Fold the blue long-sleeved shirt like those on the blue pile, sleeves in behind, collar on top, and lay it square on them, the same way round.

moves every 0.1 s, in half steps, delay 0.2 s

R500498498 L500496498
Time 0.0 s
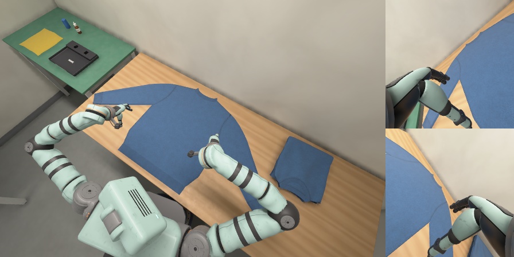C565 R522687313500600500533500594081t513490603i518589604m503590605e573653244 L416694355500600500467500406080t513510603i518411604m503410605e341672308

hold
R498500498500500504500
R494504497501500510500
R490506499500500516500
R486508500499500522500
R482512500498500530500
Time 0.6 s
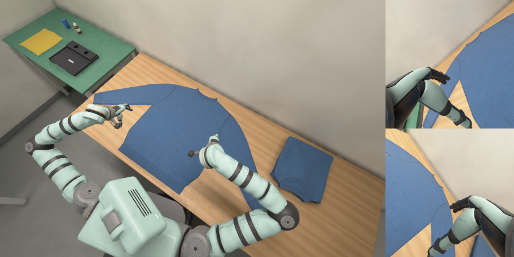C565 R522688313496600500533502594081t513490603i518589604m503590605e574654244 L416694355500600500467500406080t513510603i518411604m503410605e342672308

R480512502498502536500
R478510501499504544500
R474506501498508550500
R476502499497510558500
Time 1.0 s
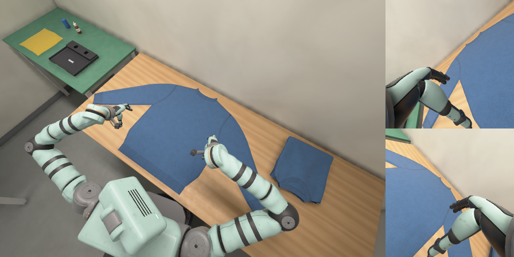C565 R517690313475597498533510594081t513490603i518589604m503590605e576659243 L416694355500600500467500406080t513510603i518411604m503410605e342672308

R478494501498514564500
R484482502497518570500
R492472503495522578500e516552466
R503462506494526584500e515554462
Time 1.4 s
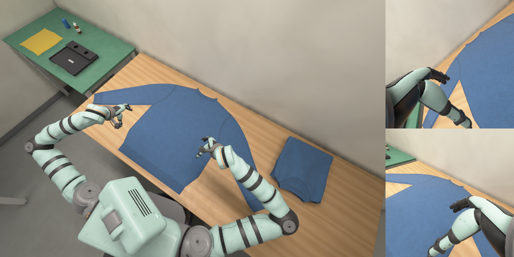C565 R510690314437578500532526591081t513490603i518589604m503590605e580668239 L416693355500600500467500406080t513510603i518411604m503410605e342672308

R519452510493530588500e514552455
R539442513493534590500
R561438513493540594500
R585436512492544598500
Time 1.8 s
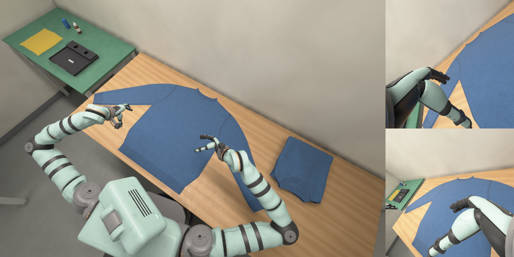C565 R510681317405527514526549583081t513490603i518589604m503590605e583679230 L416694355500600500467500406080t513510603i518411604m503410605e342672308

R608438509494546600500 L498498496
R630444506496548600500
R649456498496550600500
R661468487498554600500
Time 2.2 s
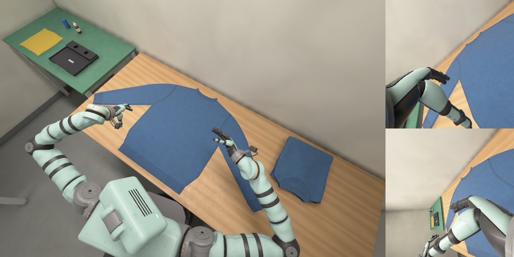C565 R528665321419461544508567574081t513490603i518589604m503590605e584685216 L416694355500600500467500406080t513510603i518411604m503410605e341672308

R668482476502556597500
R670496462505558593500
R668510448507558590500
R657522435512560584500e488484464
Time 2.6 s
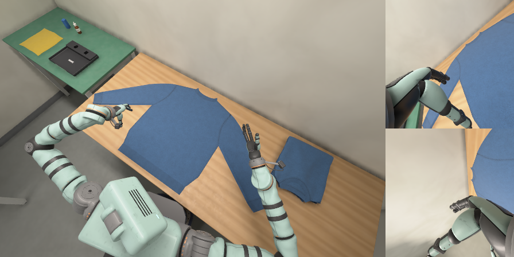C565 R561658320477427564488568573081t513490603i518589604m503590605e583685202 L416694355500600500467500406080t513510603i518411604m503410605e341672308

R651522422520556597500e489486471
R633502416545538630500e491496475
R607484418574518654500e494520479
R582484423590508656500e496534483 Le502506502
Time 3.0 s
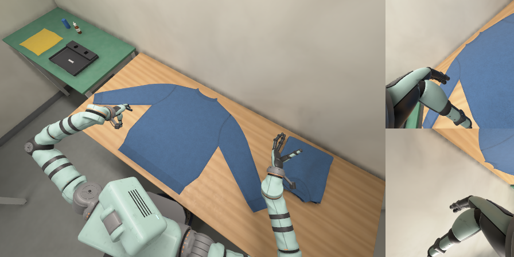C565 R599661308553434553480551584081t513490603i518589604m503590605e580681192 L416694355500600500467500406080t513510603i518411604m503410605e341672308

R570502422583514643500e494528481 Le502504502
R567534413560530622500e494516481 Le504504502
R560562407534542603500e494506483 Le502502500
R544574407519546593500e492502485
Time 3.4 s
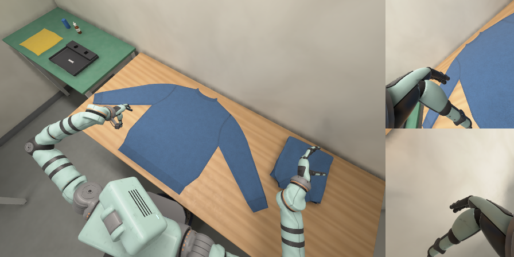C565 R626664288595518525484462591081t513490603i518589604m503590605e578687187 L416694355500600500467500406080t513510603i518411604m503410605e342673308

R525568414514544584500e494498487
R508558420509540574500e492492485
R493550427506534565500
R486540436505530557500
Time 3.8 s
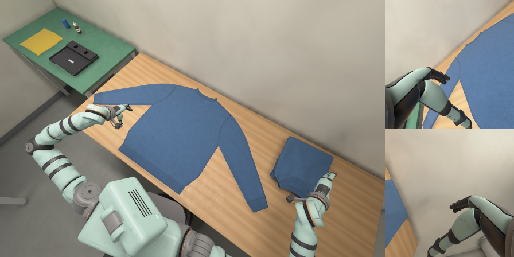C565 R635681268564576508545455577081t513490603i518589604m503590605e577688183 L416693355500600500467500406080t513510603i518411604m503410605e342672308

R483530443502526551500
R480522453501520542500
R479514461502516534500
R482510468501514528500
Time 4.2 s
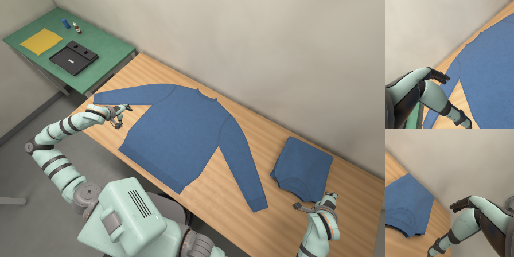C565 R631692254526597501576479562081t513490603i518589604m503590605e575688179 L416694355500600500467500406080t513510603i518411604m503410605e342672308

R485506474499510522500e500498500
R488502480498506514500
R493498489499504508500
hold
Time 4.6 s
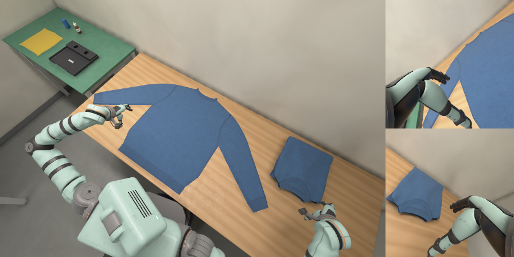C565 R627695247505600500584495554081t513490603i518589604m503590605e574687177 L416694355500600500467500406080t513510603i518411604m503410605e342672308

hold
hold
hold
R496496498
R496494498
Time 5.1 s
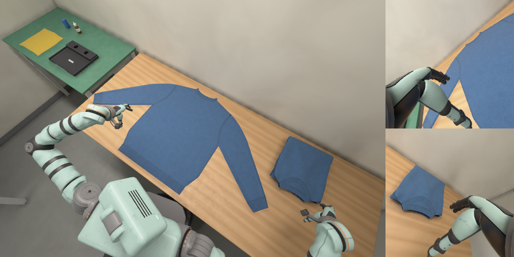C565 R626695245500600500586500552081t513490603i518589604m503590605e574687177 L416694355500600500467500406080t513510603i518411604m503410605e342672308

R496494498
hold
hold
R490498501500494500500t500501500i500499500m500499500
R483500504500488500500t500506501i500494501m500493500
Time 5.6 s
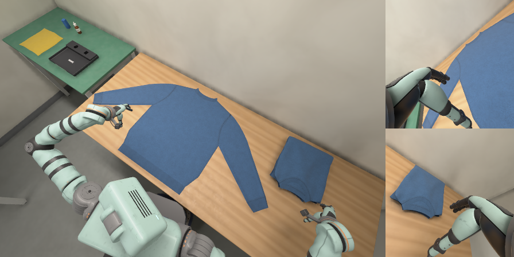C565 R626695245500600500586500552081t513490603i518589604m503590605e574687177 L416694355500600500467500406080t513510603i518411604m503410605e342672308

R475502505500484500500t500511501i500489501m500488500
R469506508500478500500t500508501i500493501m500489500
R465510510500474500500t500506500i500495500m500495500
R463516510500470502500t500504500i500498500
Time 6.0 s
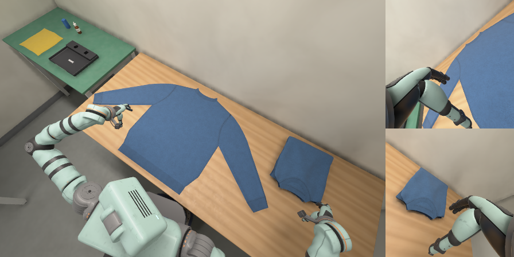C565 R623695246500600500581500558076t513495604i518583605m503583605e573688176 L416694355500600500467500406080t513510603i518411604m503410605e342672308

R463520510502470502500t500515501i500490501m500496500
R465522510502470500500t500503500i500499500m500499500
R467526510500470500500t500498500m500499500
R467530510500470502500i500503499
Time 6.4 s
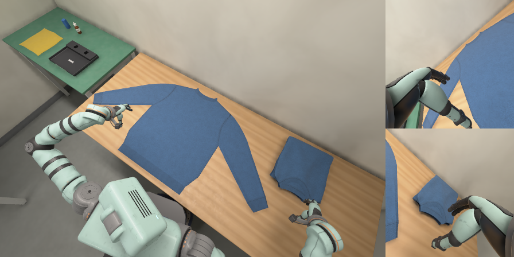C565 R615699248500600500567500574061t513504605i518576606m503578605e572693174 L416694355500600500467500406080t513510603i518411604m503410605e342672308

R467534508500468502500
R469536508500470500500
R471538507502470500500
R473540507500470502500e493540505
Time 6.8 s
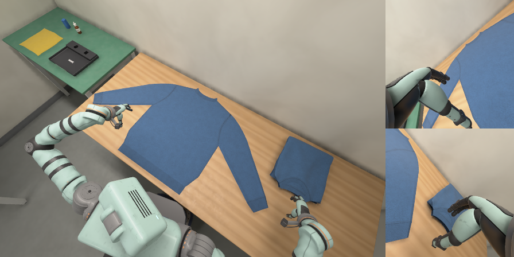C565 R609706251500600500550500586061t513503605i518576605m503576605e571700173 L416694355500600500467500406080t513510603i518411604m503410605e342672308

R475542507500470502500
R475544507500470500500
R475544505500470500500
R477544503500470500500
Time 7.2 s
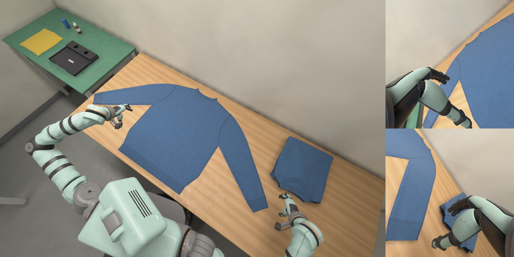C565 R602716253500600500526500597062t513502605i518576605m503576605e569708174 L416694355500600500467500406080t513510603i518411604m503410605e342673308

R479546504500470500500
R479550504500470500500
R481556504500472500500e486544514
R484562502500472500500e484546516
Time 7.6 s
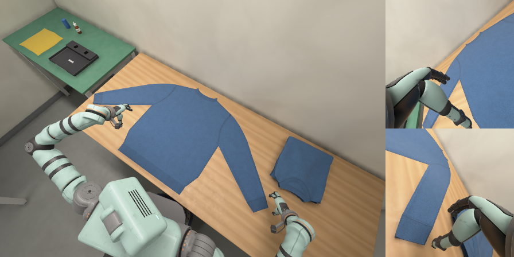C565 R597727254500600500503500600062t513502605i518576605m503576605e566716175 L416693355500600500467500406080t513510603i518411604m503410605e342672308

R486562502500474502500e484542516
R488560501500478502500
R492548501500484500500
R494532501500488498500
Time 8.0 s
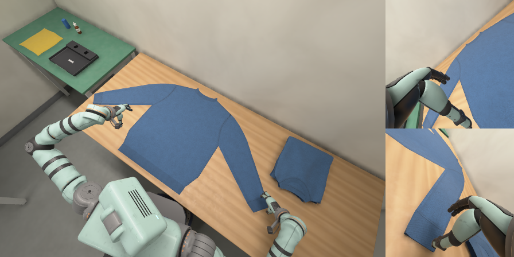C565 R594741255500600500482500598062t513502605i518576605m503576605e563725178 L416694355500600500467500406080t513510603i518411604m503410605e342672308

R494514499
R498502498500498500500
hold
hold
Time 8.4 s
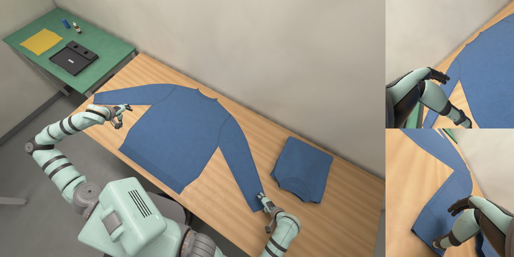C565 R593750256500600500472500596062t513502605i518576605m503576605e561730179 L416694355500600500467500406080t513510603i518411604m503410605e342672308

R498500498
R498504498
R500510496
R500514496
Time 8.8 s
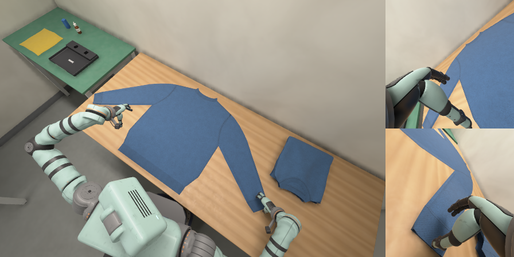C565 R593750255500600500472500596062t513502605i518576605m503576605e561730179 L416694355500600500467500406080t513510603i518411604m503410605e342672308

R500518496
R502520496
R500518496
R500514496
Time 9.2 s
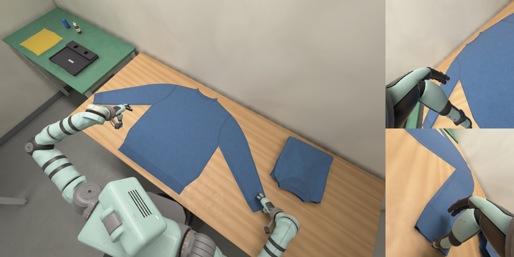C565 R593754255500600500472500596062t513502605i518576605m503576605e559732180 L416694355500600500467500406080t513510603i518411604m503410605e342672308

R500510496
R500508496
hold
hold
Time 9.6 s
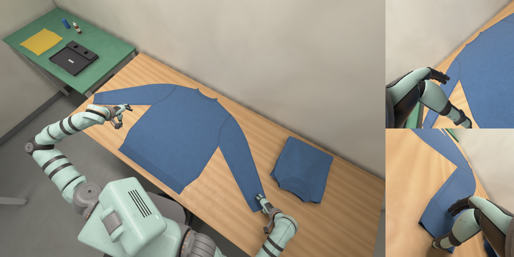C565 R594758254500600500472500596062t513502605i518576605m503576605e558734180 L416694355500600500467500406080t513510603i518411604m503410605e342672308

hold
R498500500
R498502498
hold
hold
